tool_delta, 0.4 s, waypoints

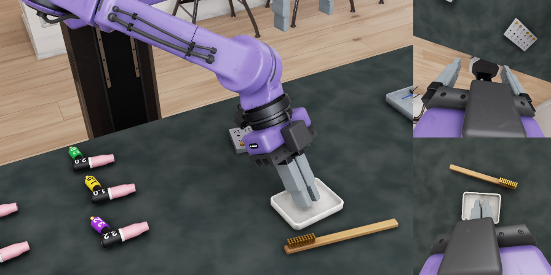R 114 547 559, 37 84 -41, -74 0 -68, 7. L 149 401 866, 0 100 0, -83 0 -55, 94. Camera 574, -4 61 79, 100 6 0

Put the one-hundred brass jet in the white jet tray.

R502501497500500500517 L500500500
